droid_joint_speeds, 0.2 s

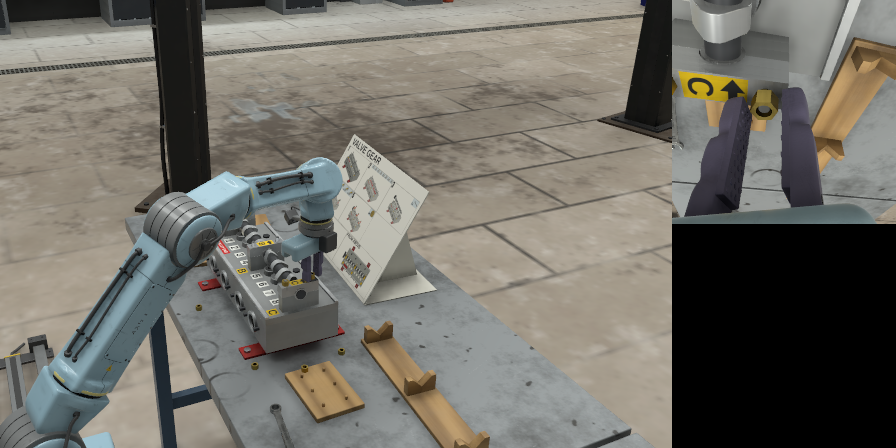R joints -10 36 18 65 -40 97 65, 617 196 183, -1 0 -100, 92 38 -1, 20. Torso joints 438. Base. Camera 83 -1005 922, 39 81 -43, 90 -43 1

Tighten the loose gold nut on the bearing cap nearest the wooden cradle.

[0.17, 0.04, 0.38, 0.04, -0.25, 0.00, -1.89, 0.72, 0.005, 0.000, 0.000, 0.00]
